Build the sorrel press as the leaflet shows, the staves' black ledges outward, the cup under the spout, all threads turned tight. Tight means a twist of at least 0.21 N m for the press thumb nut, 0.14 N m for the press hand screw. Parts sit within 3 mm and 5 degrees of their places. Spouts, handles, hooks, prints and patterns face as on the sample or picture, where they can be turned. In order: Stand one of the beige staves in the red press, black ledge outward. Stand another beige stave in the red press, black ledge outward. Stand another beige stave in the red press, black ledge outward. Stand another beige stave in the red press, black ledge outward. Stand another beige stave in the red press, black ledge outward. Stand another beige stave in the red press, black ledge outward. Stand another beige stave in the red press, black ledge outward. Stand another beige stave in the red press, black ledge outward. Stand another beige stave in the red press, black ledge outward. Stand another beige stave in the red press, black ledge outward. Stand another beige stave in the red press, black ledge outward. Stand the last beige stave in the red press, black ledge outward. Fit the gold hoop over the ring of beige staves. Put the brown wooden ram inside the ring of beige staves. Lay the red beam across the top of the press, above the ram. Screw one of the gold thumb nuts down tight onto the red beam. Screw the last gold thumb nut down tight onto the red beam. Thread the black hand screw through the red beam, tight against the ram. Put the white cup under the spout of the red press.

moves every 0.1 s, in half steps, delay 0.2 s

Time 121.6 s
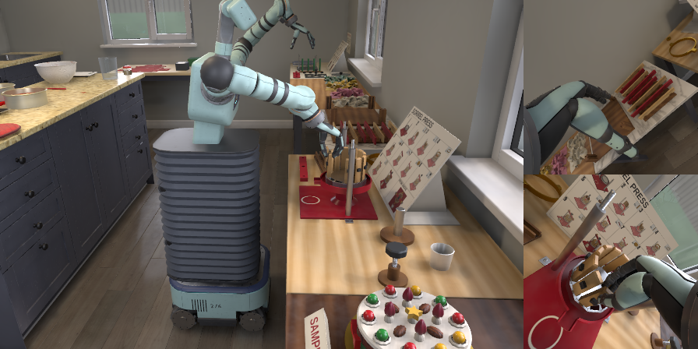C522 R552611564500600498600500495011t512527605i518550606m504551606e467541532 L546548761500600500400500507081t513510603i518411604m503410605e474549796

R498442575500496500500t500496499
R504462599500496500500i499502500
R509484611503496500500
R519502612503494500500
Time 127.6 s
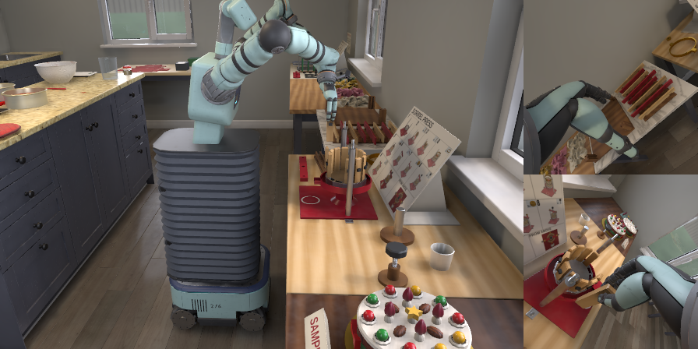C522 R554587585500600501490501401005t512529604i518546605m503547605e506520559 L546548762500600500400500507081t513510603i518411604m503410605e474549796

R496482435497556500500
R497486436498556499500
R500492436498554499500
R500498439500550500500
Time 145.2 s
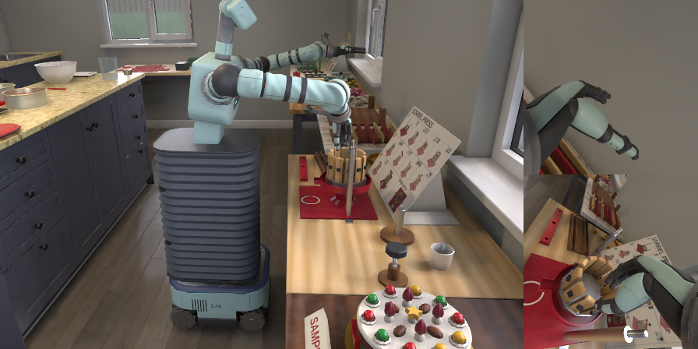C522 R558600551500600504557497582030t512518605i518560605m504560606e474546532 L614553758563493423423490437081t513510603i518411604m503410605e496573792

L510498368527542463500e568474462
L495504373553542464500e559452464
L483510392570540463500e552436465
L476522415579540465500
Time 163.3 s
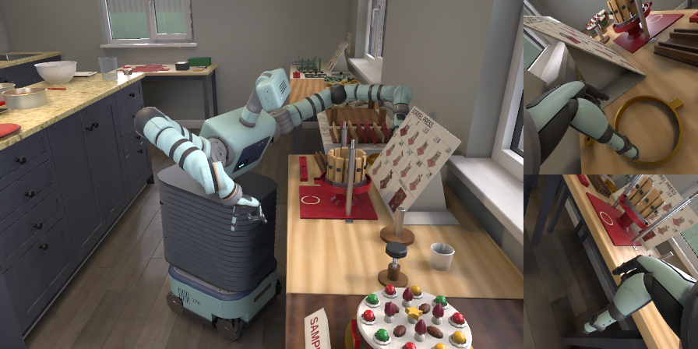C522 R487645509502600503591497542060t513490603i513589604m505537563e415577542 L631632654480598501503499600061t513511603i513411604m505463563e582594716

L499498502
hold
hold
hold
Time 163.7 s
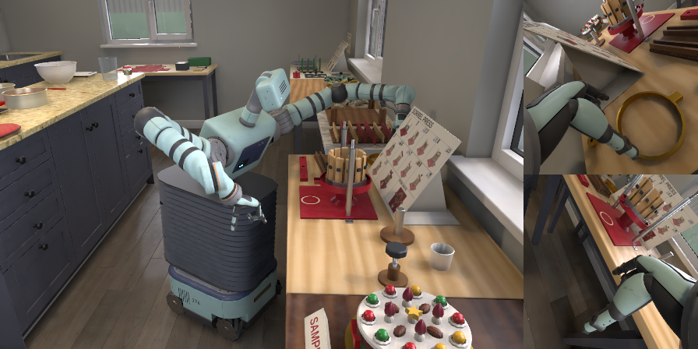C522 R487645510502600503591497542060t513490603i513589604m505537563e415577542 L633632654483598501509500600061t513511603i513411604m505463563e582593714

hold
R503496503501494496500
R512490508502486491500e499524477
R524486513505476486500e495542466
R537480519506466478500e498558453
R549472527505454473500e509572444
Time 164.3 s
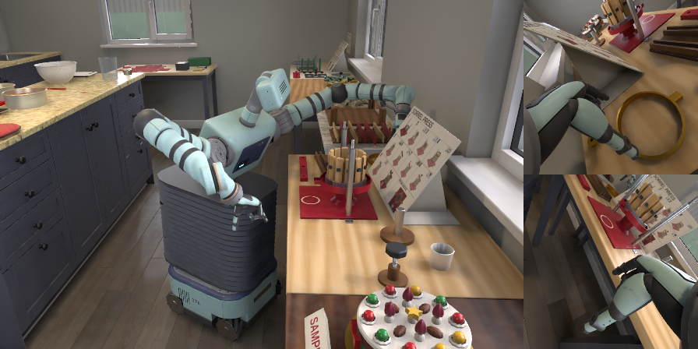C522 R489644510505600504588494546060t513490603i513589604m505537563e415579540 L633632654483598501508500600061t513511603i513411604m505463563e582593714

R560464534502444470500e526582437
R572456542501436469500
R581442553499430467500
R585428564495426466500e604566442
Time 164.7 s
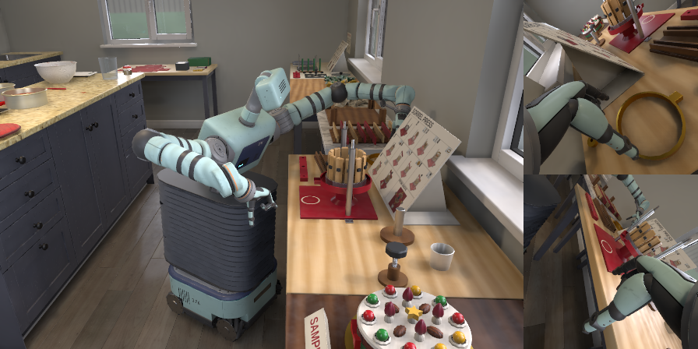C522 R500639516521597512566477572060t513490603i513589604m505537563e416592530 L632632654483598501508500600061t513511603i513411604m505463563e582593714

R583414575492424466500e626540456
R579400588487424470500e640510471
R569394598483426474500e650486490
R558392604482432479500e642464511
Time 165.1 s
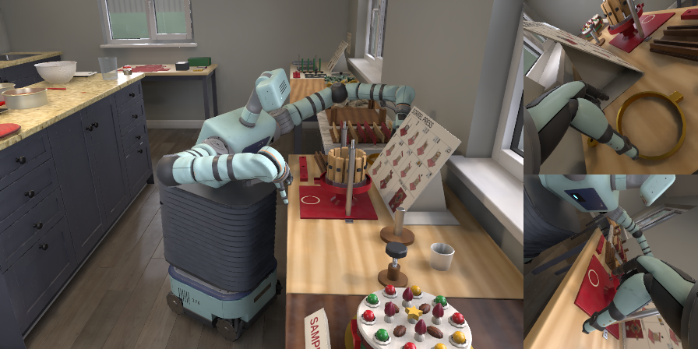C522 R518624529534591524510471595060t513490603i513589604m505537563e437605518 L633632654483598502508500600061t513511603i513411604m505463563e582593714

R544396605482442481500e626452526
R526404600481450486500e607448536
R513420588482460490500
R506436572485470492500
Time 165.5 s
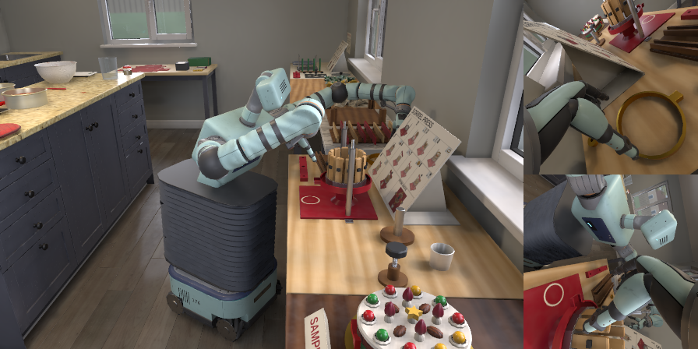C522 R532601551534589529458487590060t513490603i513589604m505537563e466598520 L633632654483598501508500600061t513511603i513411604m505463563e582592714

R500456551491480495500
R495476527497490497500
R495492509
R497498500
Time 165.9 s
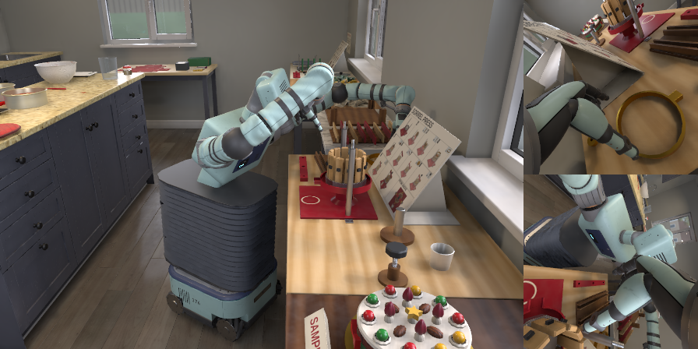C522 R534588567532591527437499577060t513490603i513589604m505537563e479588528 L633632655483598501508500600061t513511603i513411604m505463563e582593714

hold
hold
hold
hold
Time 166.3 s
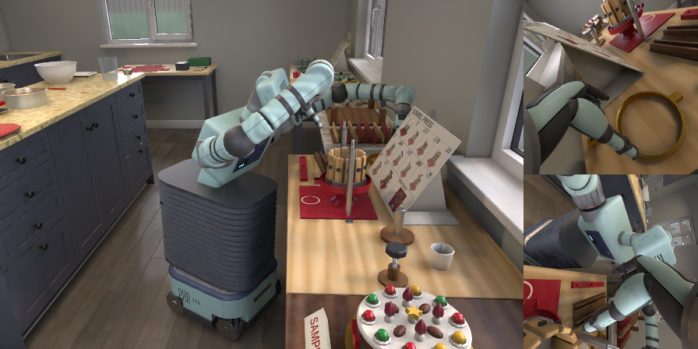C522 R534587568532591528436500577060t513490603i513589604m505537563e480587528 L633632655482598501508500600061t513511603i513411604m505463563e582593714

R496500499
R493500499
R494498500
hold
hold
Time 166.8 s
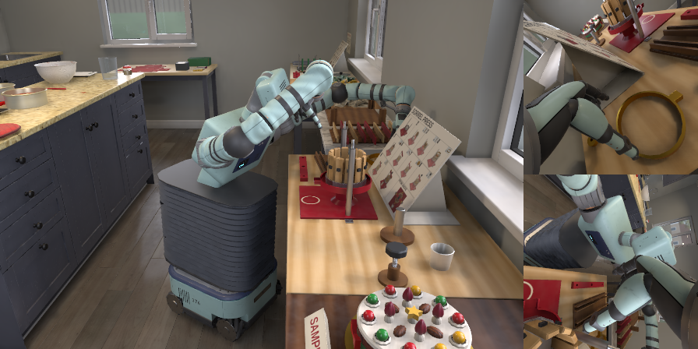C522 R534587568532591528436500577060t513490603i513589604m505537563e479588528 L633632655482598501508500600061t513511603i513411604m505463563e582593714

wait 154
Re510506501
Re514516499
Rt500503501i500499500e517520499 Lt500499500i500501500
R498496511t500512501i500494501 L503492500t500494501i500506501
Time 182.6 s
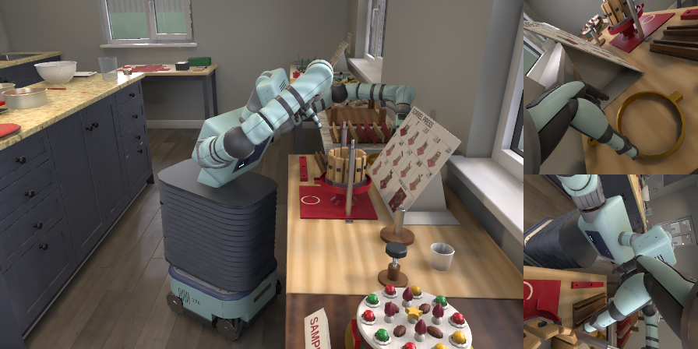C522 R534587568532591528436500577060t513490603i513589604m505537563e480588528 L633632655483598501508500600061t513511603i513411604m505463563e582593714

R502492528t500517501i500489501 L513484498t500488501i500511501
R508494552498502499500i500486501e535512512 L529498494t500485501i500514501
R512504577500506497500t500512500i500487500 L545522491t500487500i500514500
R520514595504512495500t500513500i500487500 L545544491t500488500i500513500
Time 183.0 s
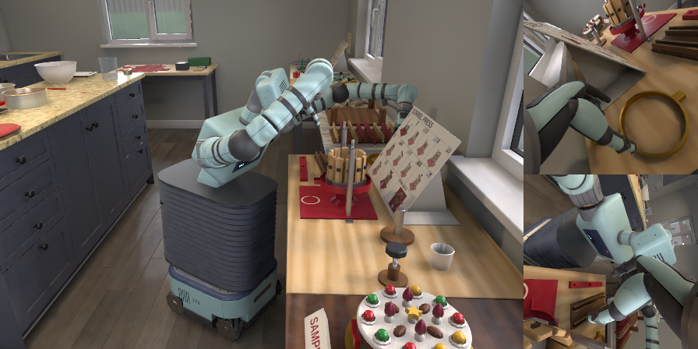C522 R534586572532591527436500577043t513503604i513580605m505537563e483590528 L635630654483598501508500600048t513502604i513420605m505463563e582592712

R527518606505516494500t500506500i500488500 L529550494501500498500t500487500i500512500
R527524612507520492500t500504500i500495500 L513544498t500491500i500507500m500500499
R533528611507524492500t500502500i500496500 L500530500t500501500i499500500
R541530605505524491500 L496516499t500499500i500502500
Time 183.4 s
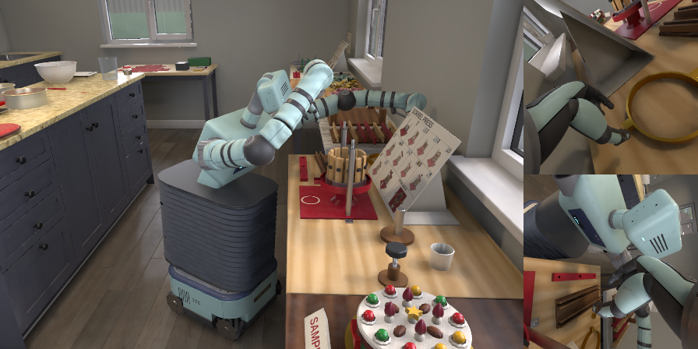C522 R540590593538589525444501583024t513514604i513564605m505537563e493595532 L644641653482598502509500600025t513487605i513436605m505463563e588598701

R548534600506524490500t499500500e554530542 Lt500492499i500509499
R554538596506524490500t500505499i500493499m500500498e553532546 Lt499500500i500501500
R560540590506524490500t500502500i500499500m500500499 L494496500t500499500i500499500m500500501
R566544585504524490500t500505500i500496500
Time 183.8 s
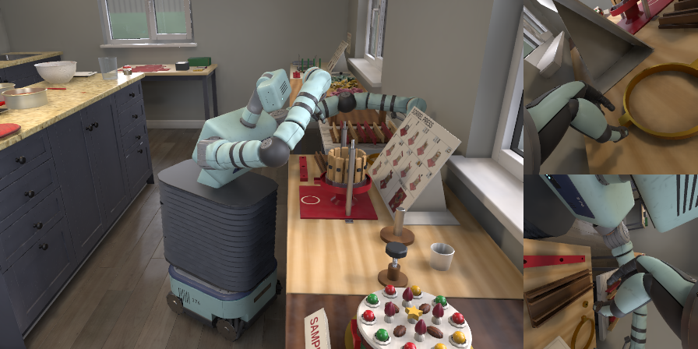C522 R551597616547586520460501591021t513515604i513562605m505536563e505600540 L644644652483598502509500600018t513482604i513441605m505463562e588600700

R573544580502524489500t500499500i500503500m500500501 Li500499500
R577546573502524489500t500499500
R579548567502526489500
R582550561502526489500
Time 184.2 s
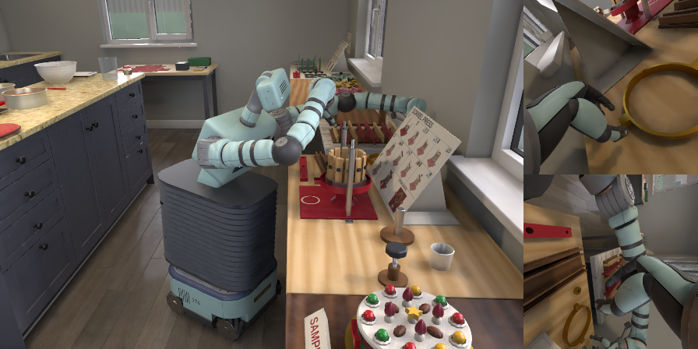C522 R566607634555582513476501597017t513518604i513560605m505536562e515604552 L644645653483598502508500600021t513484605i513438605m505463563e588600700

R586554557502524489500
R587560550501524487500
R586564544499524489500
R578566539499520492500
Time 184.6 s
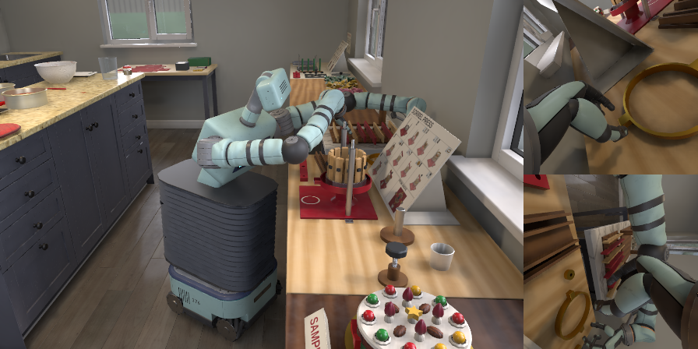C522 R585619647562578503494500600019t513517604i513562605m505536562e522608566 L644644653483598502508500600020t513484605i513438605m505463563e588600700

R566570531499514492500
R547568520498508493500
R526564510498504496500
R511548502
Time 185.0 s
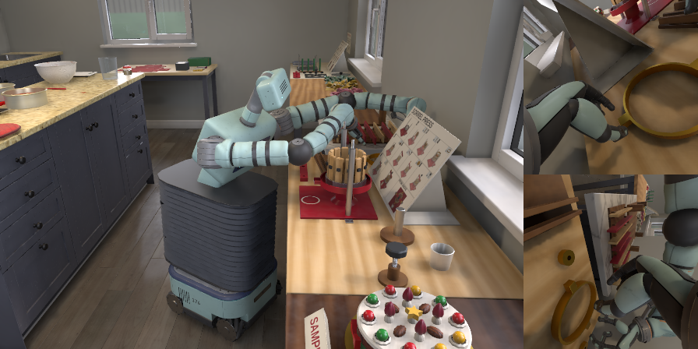C522 R602634655566575495507500600019t513517604i513562605m505536562e526615580 L644644653483598502508500600020t513484605i513438605m505463563e588600700

R501532498
R497518497
hold
hold
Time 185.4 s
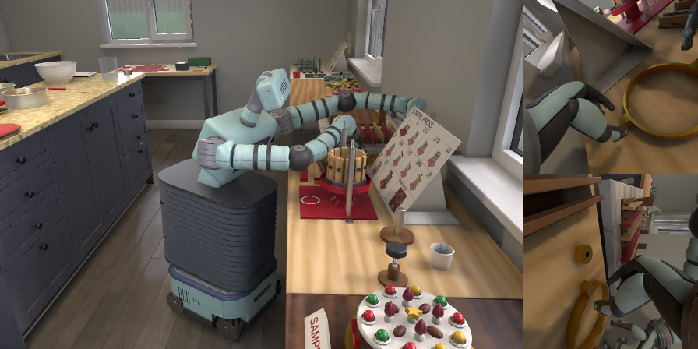C522 R604644656566575494508501600019t513517604i513562605m505536562e527621583 L644644653483598502508500600020t513484605i513438605m505463563e588600700

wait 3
R497494497
hold
hold
R497506500501502498500t500501500 L494506500t500499500
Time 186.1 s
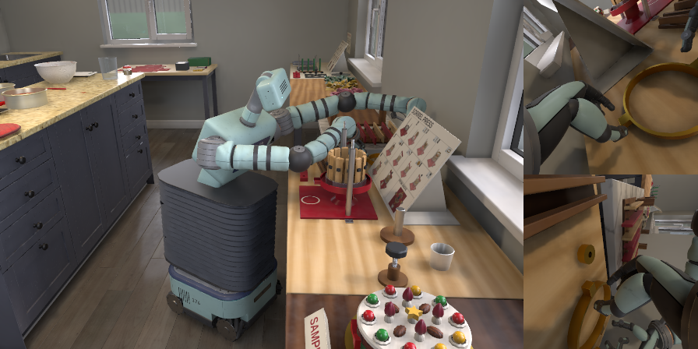C522 R604645656566574494508501600019t513517604i513562605m505536562e527622582 L644644653483598502508500600020t513484605i513438605m505463563e588600700

R496516499t500505500i500497500 L493516499t500495500i500504500
R496524499 L494522498
R497526497i500497500 L494524498t500495500i500504500
R496520499t500503500i500497500 L494520498t500496500i500504500
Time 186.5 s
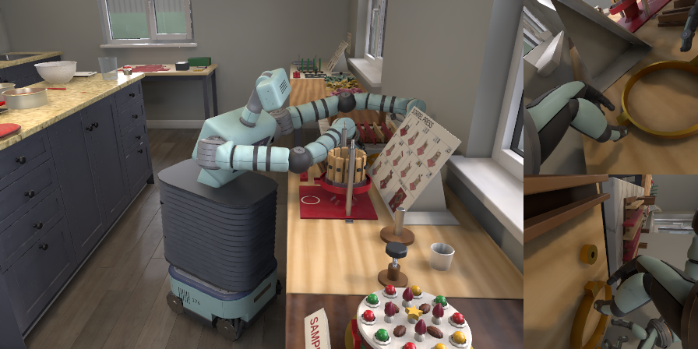C522 R604646656567574494509500600018t513519604i513561605m505536562e526624582 L644647653483598502508500600019t513482605i513439605m505463563e588601701

R496514499t500503500i500497500 L493512499498500499500t500496500i500504500
R496504499501502498500t500503500i500497500 L494504500t500496500i500504500
R496498499t500503500i500497500 Lt500496500i500505500
Rt500503500i500497500 Lt500496500i500505500
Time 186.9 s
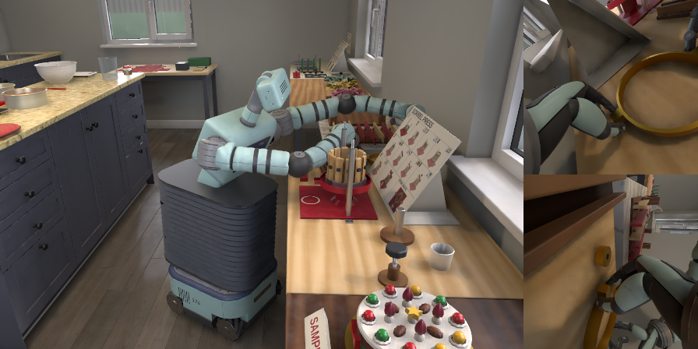C522 R604652655567574494509500600011t513523604i513558605m505536562e526627582 L644652652483599501509500600011t513477605i513444605m505463563e588603702

Rt500503500i500497500 Lt500496500i499500500
Rt500503500i500497500 Lt500498499i500503499
Rt500504500i500497500 Lt500492497i501509497m500500498
Rt499500500i499500500 Lt501487495i503515495m500500497
